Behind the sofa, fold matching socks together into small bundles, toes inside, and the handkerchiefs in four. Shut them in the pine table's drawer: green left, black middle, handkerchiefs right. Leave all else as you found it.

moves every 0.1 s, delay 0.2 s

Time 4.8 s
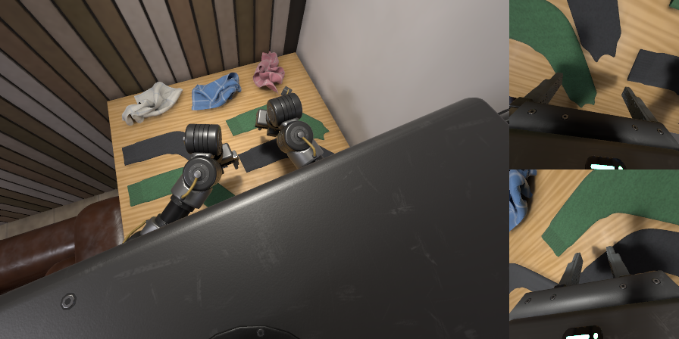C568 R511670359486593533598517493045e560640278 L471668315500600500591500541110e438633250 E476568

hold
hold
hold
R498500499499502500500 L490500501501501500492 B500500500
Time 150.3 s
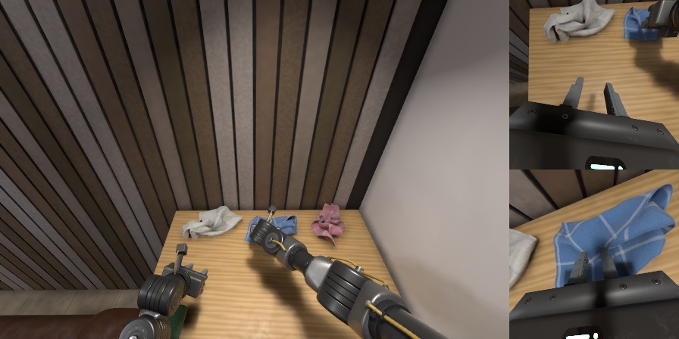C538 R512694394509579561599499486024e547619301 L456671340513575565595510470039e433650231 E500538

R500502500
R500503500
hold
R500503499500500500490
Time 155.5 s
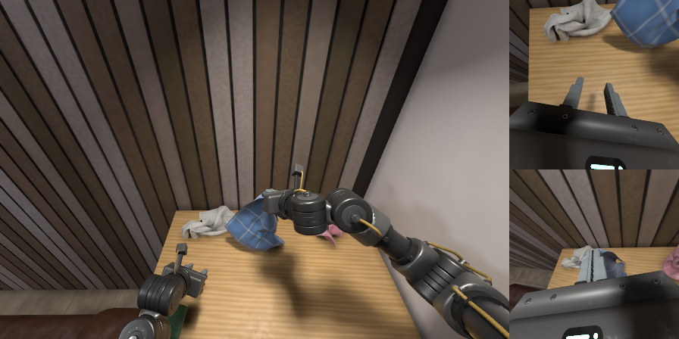C538 R512612371467546582594509532002e597607306 L456670340513575565595510470039e433650231 E500538

R515472483510499497500e517463512
R512481489507500498500e512474509
R507491495503500499500e506486505
Re502495502
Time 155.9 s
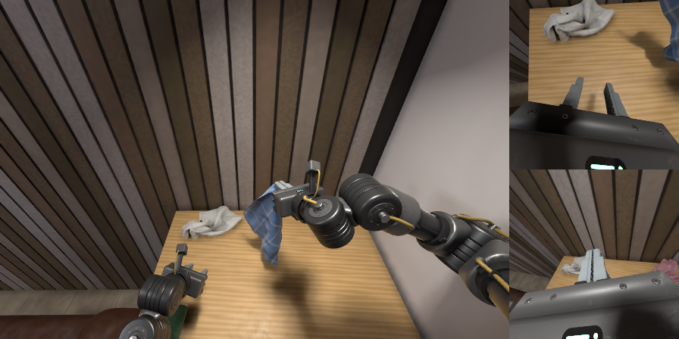C538 R517600363468535588594501534002e604592312 L456670340513575565595510470039e432650231 E500538

hold
hold
hold
R500500499501500500500
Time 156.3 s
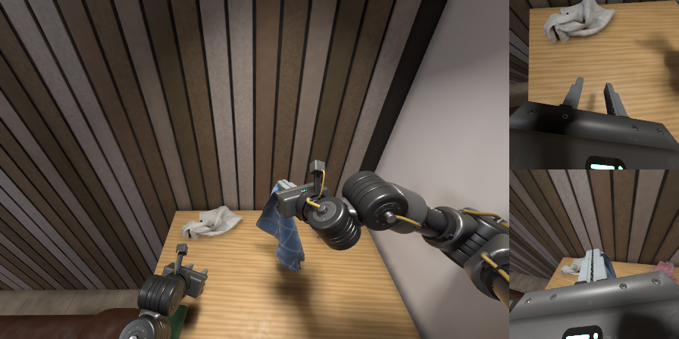C538 R518600363468535588594500534002e605591312 L456671340513575565595510470039e432650231 E500538

hold
hold
hold
hold
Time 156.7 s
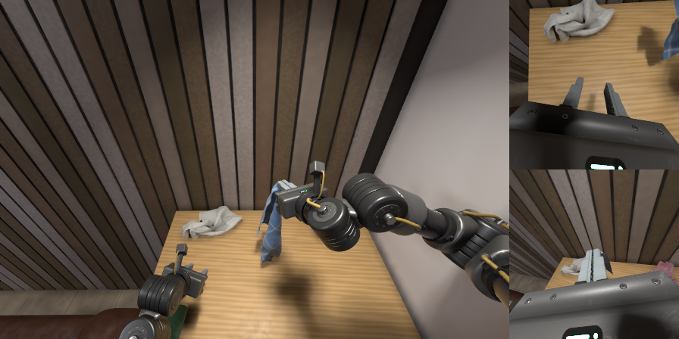C538 R518600363468534588594500534002e605591311 L456671340513575565595510470039e432650231 E500538

hold
hold
hold
hold
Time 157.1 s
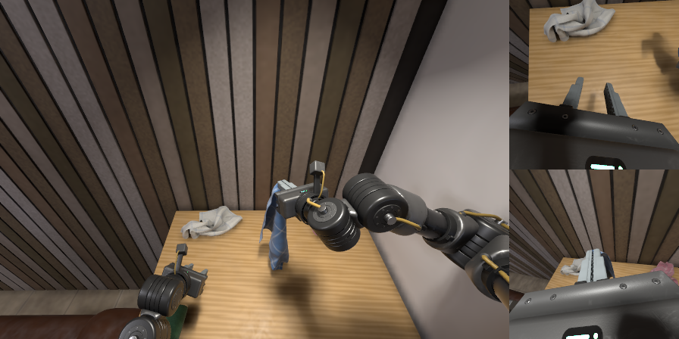C538 R518600363468534588594500534002e605591311 L456671340513575565595510470039e432650231 E500538

hold
Re497503500
Re492517495
Re487532489
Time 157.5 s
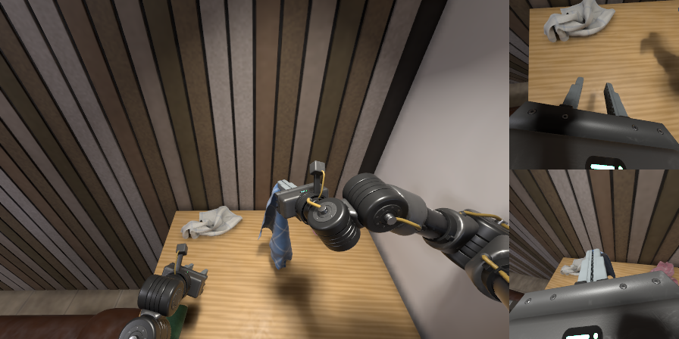C538 R518599363468534588594500534002e605591311 L456671340513575565595510470039e432650231 E500538

Re483539485
R500499500e479539484
Re476538483
Re473537482 L500500500
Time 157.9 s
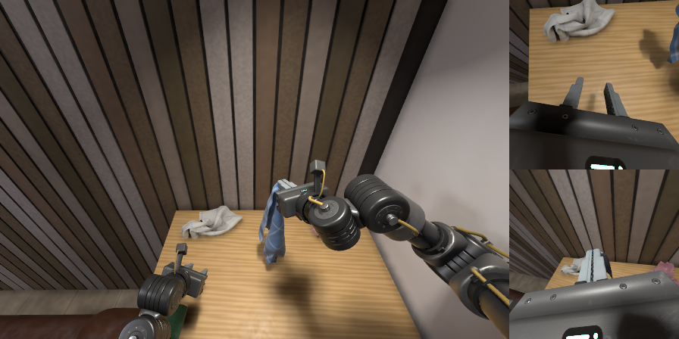C538 R518599363468534588594500534002e599605307 L456670340513575565595510470039e432650231 E500538

Re471535481
Re468533481
Re465530480
Re471523484
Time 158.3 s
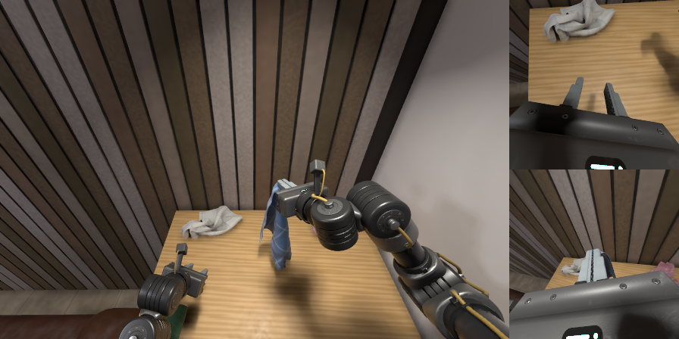C538 R518599363468534588594500535002e588620299 L456670340513575565595510470039e432650231 E500538

hold
hold
hold
hold
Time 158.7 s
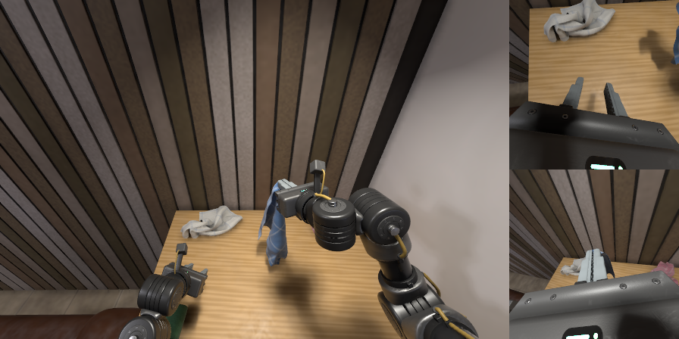C538 R518599363468534588594500534002e580626295 L456670340513575565595510470039e433650231 E500538

hold
R500500499
hold
hold
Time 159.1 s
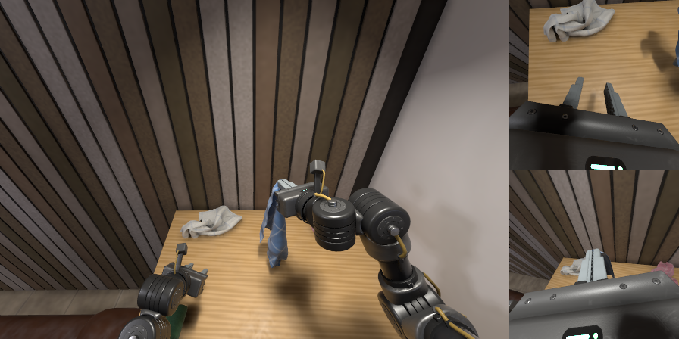C538 R518599363468534588594500534002e580626295 L456670340513575565595510470039e432650231 E500538

hold
hold
hold
hold
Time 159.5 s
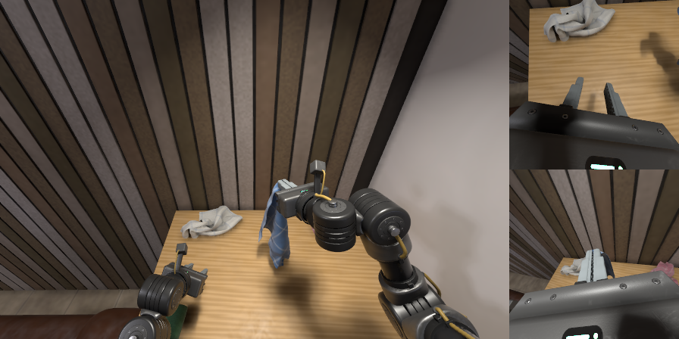C538 R518599363468534588594500534002e580626295 L456670340513575565595510470039e432650231 E500538

hold
hold
hold
hold
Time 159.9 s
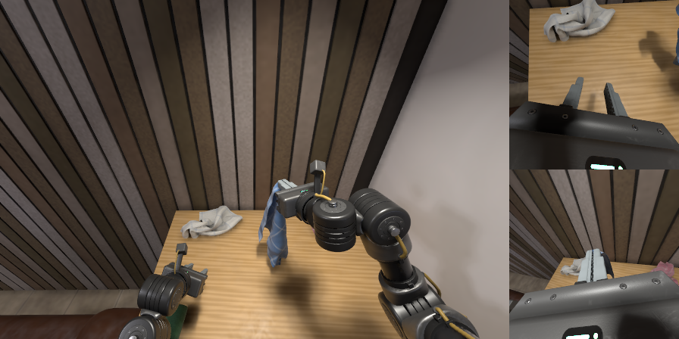C538 R518599363468534588594500534002e580626295 L456670340513575565595510470039e432650231 E500538

hold
hold
hold
hold
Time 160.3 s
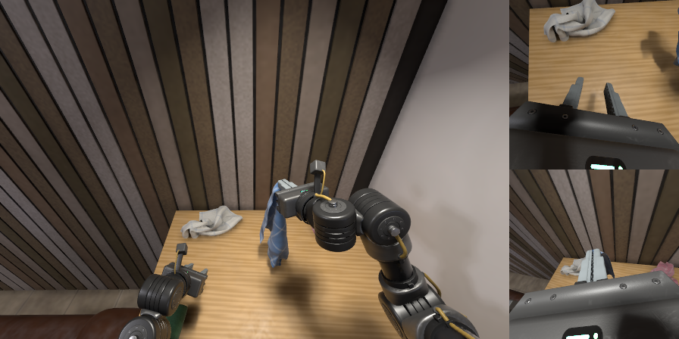C538 R518599363468534588594500534002e580626295 L456670340513575565595510470039e432650231 E500538

hold
hold
hold
hold
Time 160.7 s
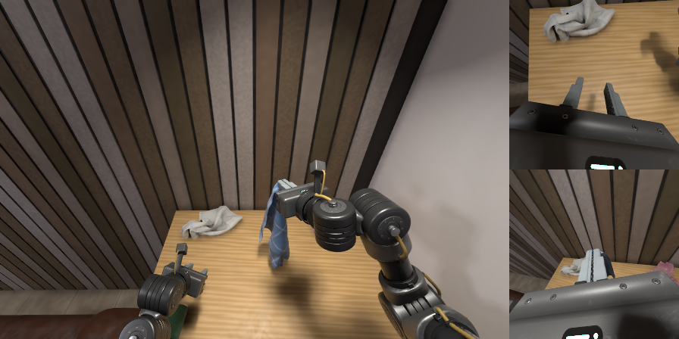C538 R518599363468534588594500534002e580626295 L456670340513575565595510470039e432650231 E500538

hold
hold
hold
hold
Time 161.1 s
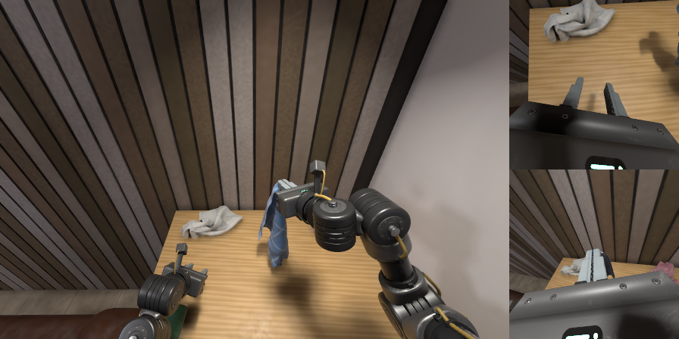C538 R518599363468534588594500534002e580626295 L456670340513575565595510470039e432650231 E500538

hold
hold
hold
hold
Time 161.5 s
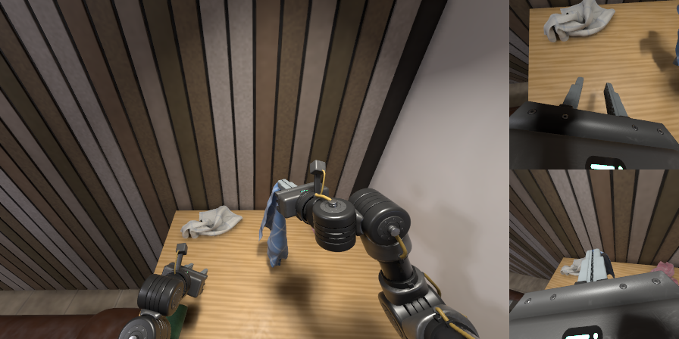C538 R518599363468534588594500534002e580626295 L456670340513575565595510470039e432650231 E500538

hold
hold
hold
hold
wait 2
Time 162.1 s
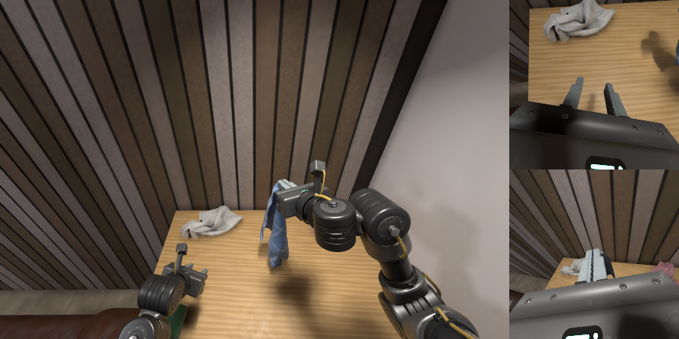C538 R518599363468534588594500534002e580626295 L456670340513575565595510470039e432650231 E500538

hold
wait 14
L508498500501500498500
L517497500502500497500
L529495500504500495500
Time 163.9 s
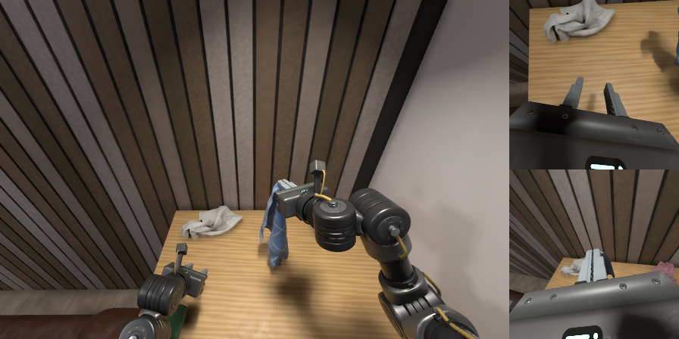C538 R518599363468534588594500534002e581626295 L457670340513574566595510470039e433650231 E500538

L536493500505500493500
L540491499506500493500
L540490499507499494500
L539490499507498495500
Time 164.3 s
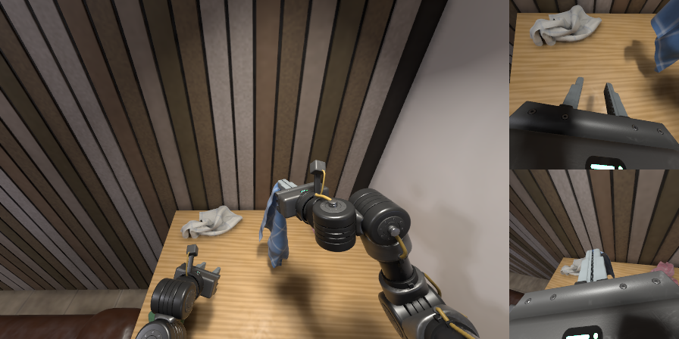C538 R518599363468534588594500534002e581626295 L470667340519568570595503470039e437650230 E500538

L539490500507498495500
L538489504507497496500
L534489508506496497500
L522493507504497499500e514497508
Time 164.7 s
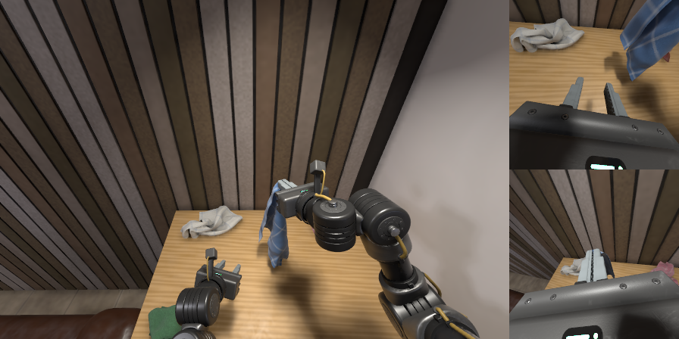C538 R518599363468534588594500534002e581626295 L486663341522560577596500473039e448649229 E500538

Re498500500 Le491501511
L502499501501500500497e480503513
Re493501501 L509496507502499499500e497500514
Re494500501 L521492514505497499500e516497515
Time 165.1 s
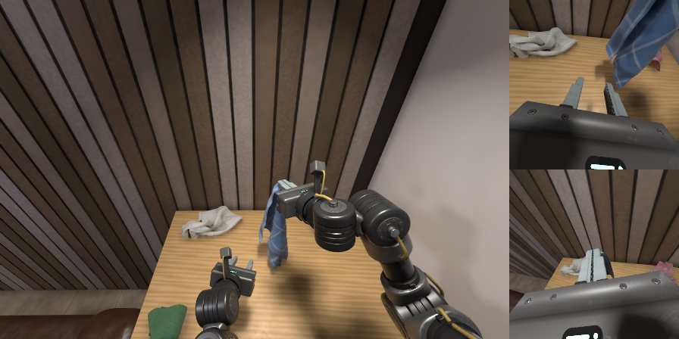C538 R518599363468534588594500534002e581626295 L491662343520557580597500476039e448649233 E500538

L526491516506496499500e519496517
Re496500501 L521492513505496500500e510497519
L510495508e502498513
Re495500500 Le500499506
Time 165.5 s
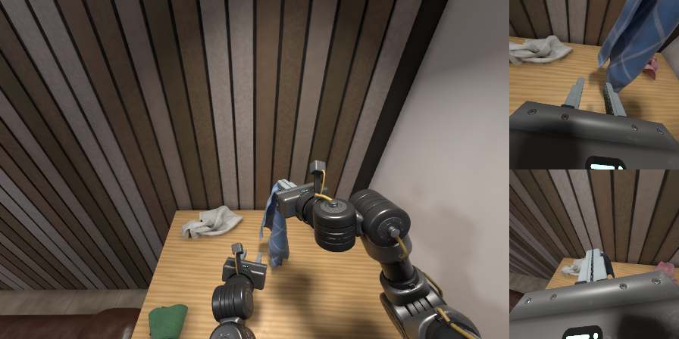C538 R518599363468534588594500534002e581626295 L499658348517551585598500481036e453648240 E500538

Re493501501 L499500500
L500500499
hold
hold
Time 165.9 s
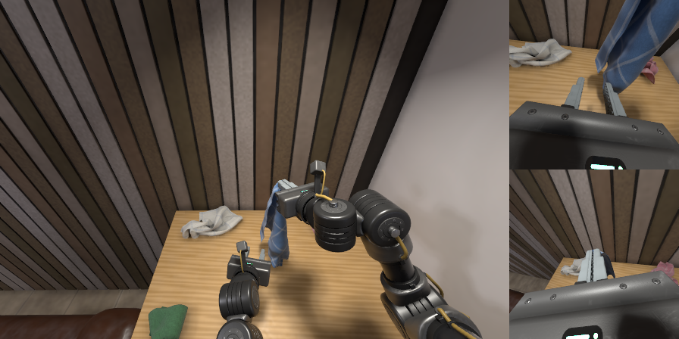C538 R518599363468534588594500534002e581626295 L501658349516550585598500481036e454648242 E500538

hold
hold
hold
hold
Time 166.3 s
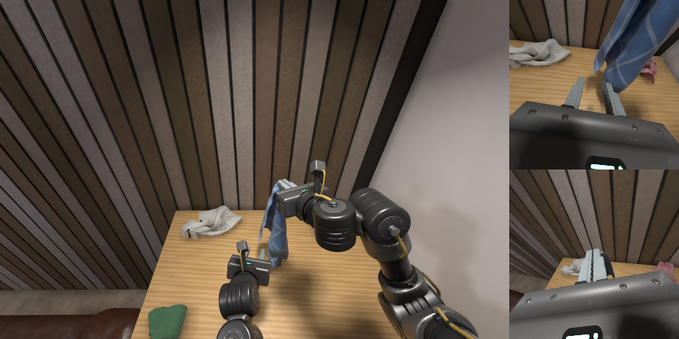C538 R518599363468534588594500534002e580626295 L501658349516550585598500481036e454648242 E500538

hold
hold
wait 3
L501501504
L502503509
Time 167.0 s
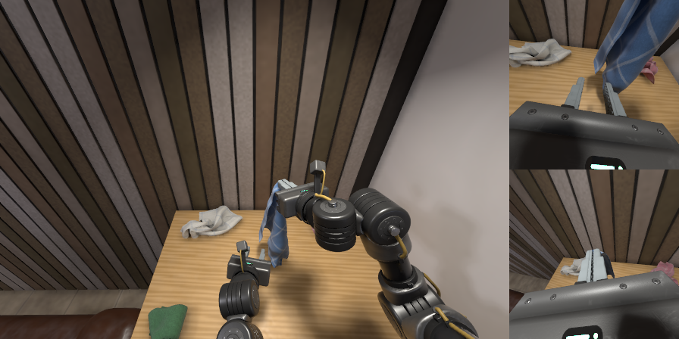C538 R518599363468534588594500534002e580626295 L501658349516550585598500481036e454648242 E500538

L503504515
L503505518500500499500
L504505520e494497521
Re499500500 L504505521e490497526
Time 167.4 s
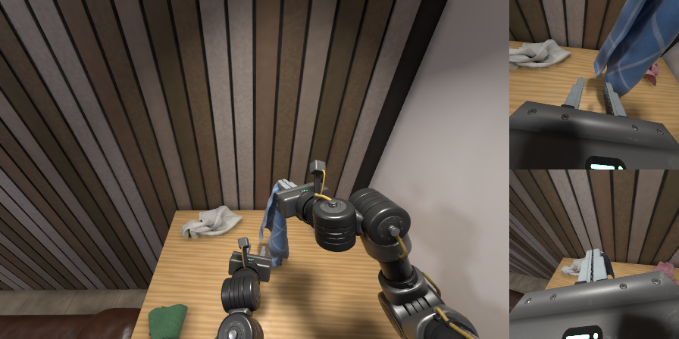C538 R518599363468534588594500534002e580626295 L502659354516550585598500481036e455647246 E500538

L504504521e493496524
Re494501500 L503504520500500500497
L503503517500500500497
L503502512500501500497
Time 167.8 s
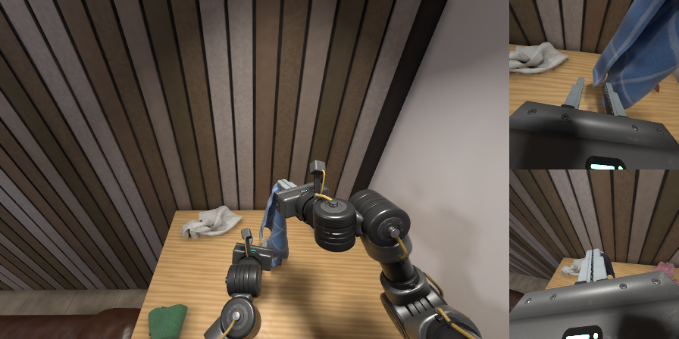C538 R518599363468534588594500534002e582626295 L503662363516550585598500481036e453646255 E500538

L501501506
L500500502500500500500
hold
hold
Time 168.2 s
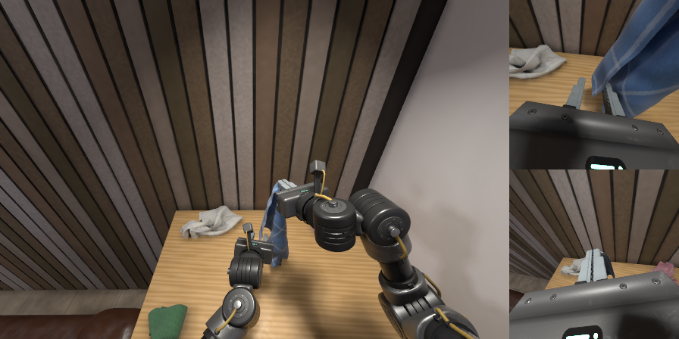C538 R518599363468534588594500534002e581626295 L504662366517550585598500481033e453645258 E500538

hold
hold
hold
L500500499500500500467
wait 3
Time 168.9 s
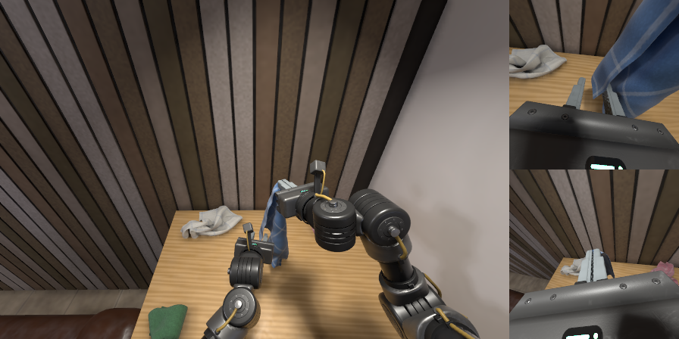C538 R518599363468534588594500534002e581626295 L504662366517550585598500481019e453645258 E500538

hold
hold
hold
hold
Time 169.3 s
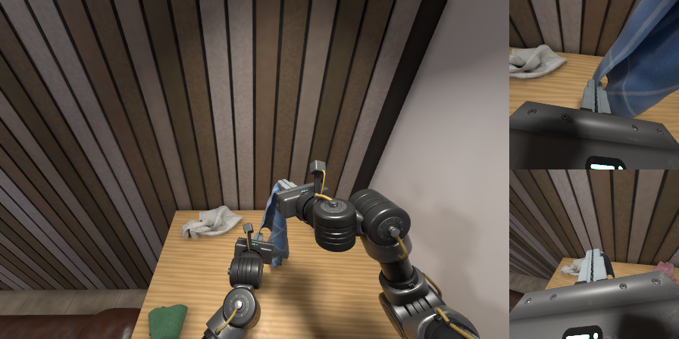C538 R518599363468534588594500534002e581626295 L504662366517550585598500481002e453645258 E500538

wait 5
Re485507494
Re471516485
R499500500e463520479
Re465518478
Re470515479
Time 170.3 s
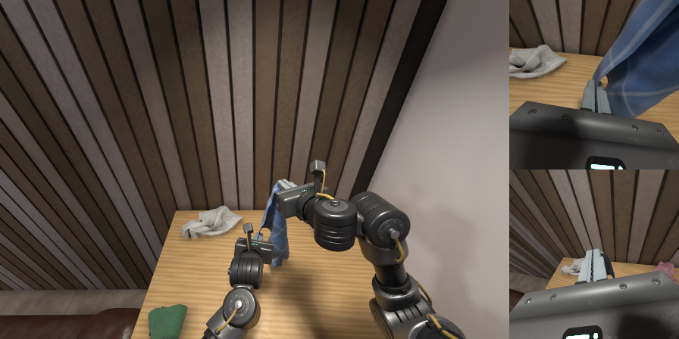C538 R518599363467534588594500535002e571631290 L504662366517550585598500481002e453645258 E500538

Re476513480
Re481510482
hold
hold
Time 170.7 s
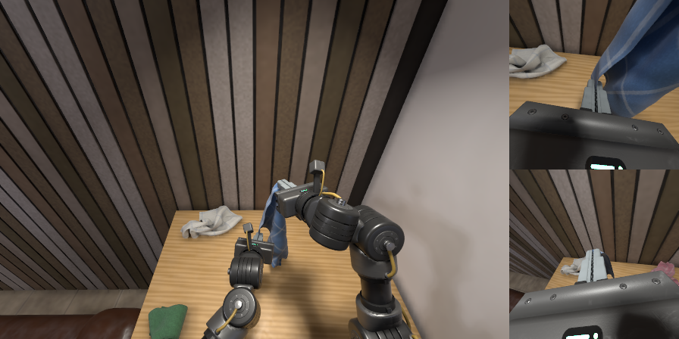C538 R518599363468534588594500534002e561636282 L504662366517550585598500481002e453645258 E500538

hold
hold
hold
hold
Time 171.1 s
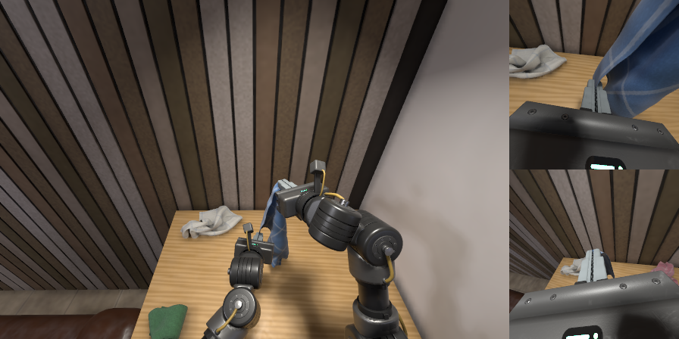C538 R518599363468534588594500534002e560637282 L504662366517550585598500481002e453645258 E500538

hold
hold
R505500500501500498500 L498497501502502502500
R512500501502500496500 L497493501503504504500
R519500501503501495500e521501497 L495487501505507507500
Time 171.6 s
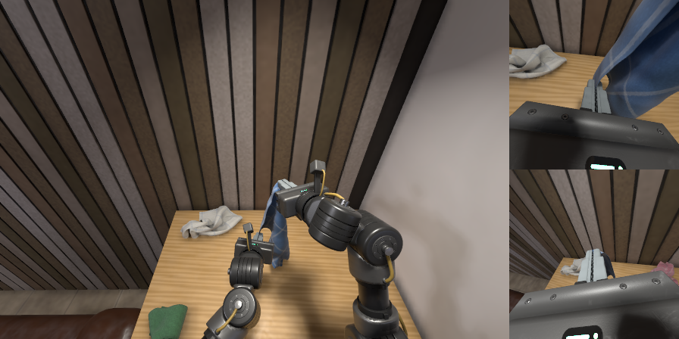C538 R518599363468534589594499534002e561637282 L504662366517549585598501480002e453645258 E500538

R524500502504501493500e534502495 L494482501506509509500
R528501502505501492500e537505488 L492480501506509511500
R528501502505501492500e526509480 L492478501506509511500
R529502502506501492500e508513471 L491477501506509511500
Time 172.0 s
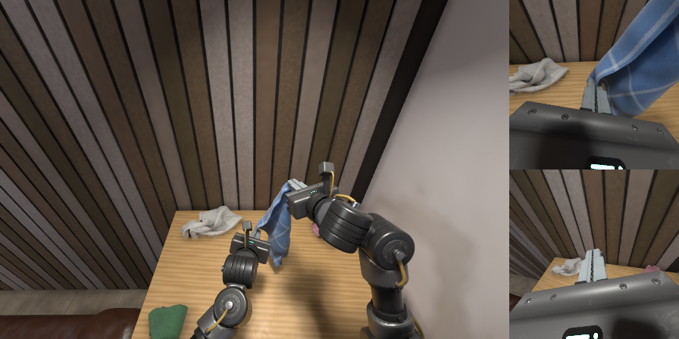C538 R529600364473532591594487533002e572638279 L501654367521545587594516469002e446645260 E500538

R529504501506502491500e495515468 L491476501505509511500
R530507501505503491500e493514470 L491474501505509511500
R531510502504503491500e496510475 L492473501505509511500
R530512503504502491500 L494473501505509511500
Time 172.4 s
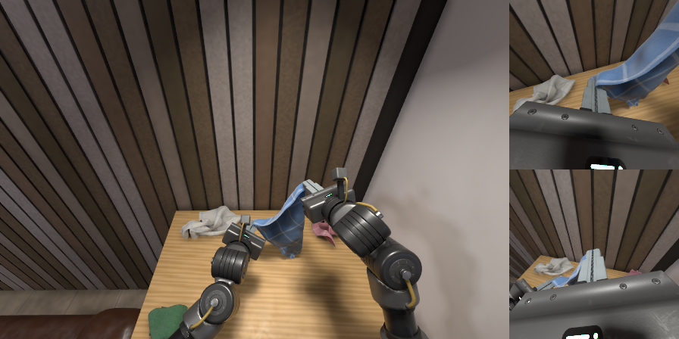C538 R538602365478529593592475530002e574643268 L498646367525542587587531461002e438645264 E500538

R528514503503502491500 L496473501506509511500
R525515503502501491500 L498472501506509510500
R522516502501501491500 L498472501506509510500
R520517503501501492500 L499474500506509510500
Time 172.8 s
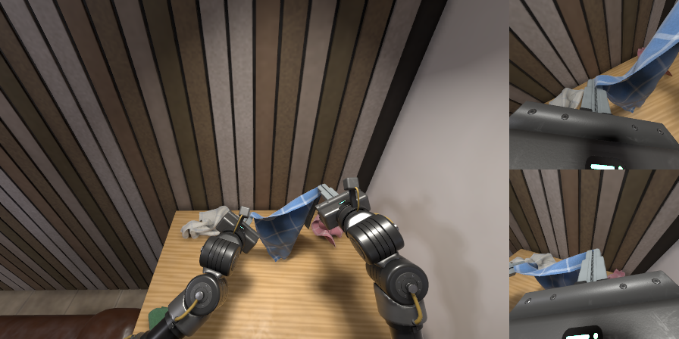C538 R549608366483527595589463527002e575645261 L496635367529540587575547454002e430643270 E500538

R519518503502501492500 L500476500506509510500
R518517503502500493500 L502477501506510509500
R516516502501500493500 L504479501506509508500
R512513502501500495500 L505483501505507507500
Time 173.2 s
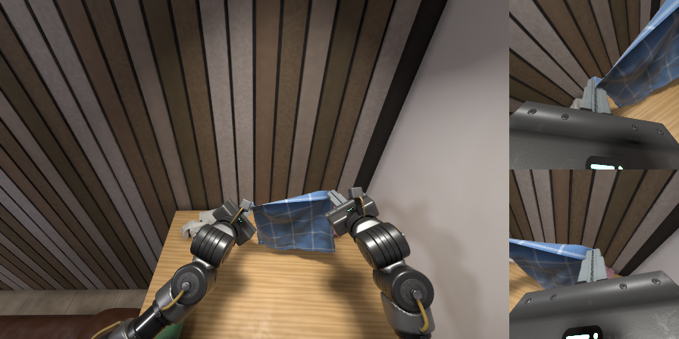C538 R557615367487527595584453525002e578647255 L496625368535537586561560449002e425640275 E500538

R509511501501500496500 L504488500504506505500
hold
R502501500500501499500
hold
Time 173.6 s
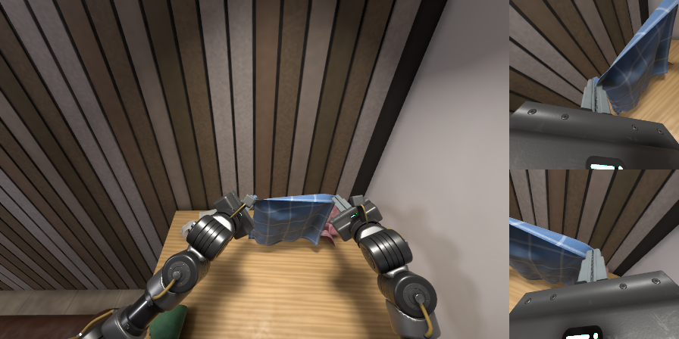C538 R560619368487527596581448525002e580647252 L498619368540535585552568448002e422638279 E500538

hold
R502500500
L499500500
hold
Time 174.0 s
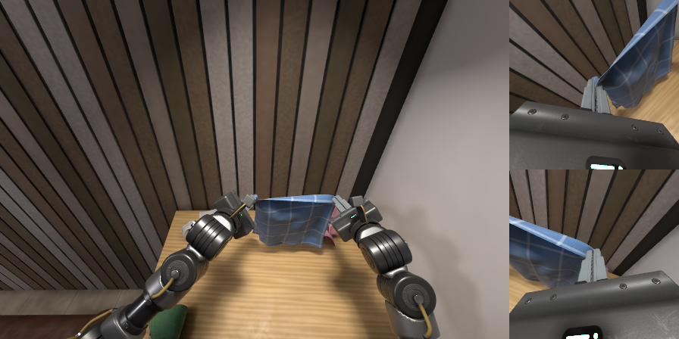C538 R560619368488527596581448525002e580647252 L498619368540535585552568448002e423638279 E500538

hold
hold
hold
hold
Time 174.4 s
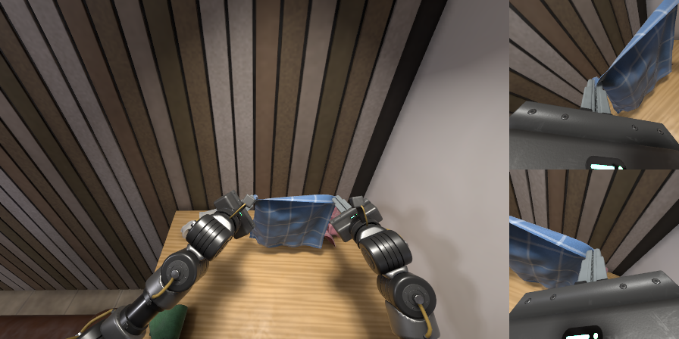C538 R561619368488527596581448525002e580647252 L498619368540535585552568448002e423638279 E500538

hold
hold
hold
hold
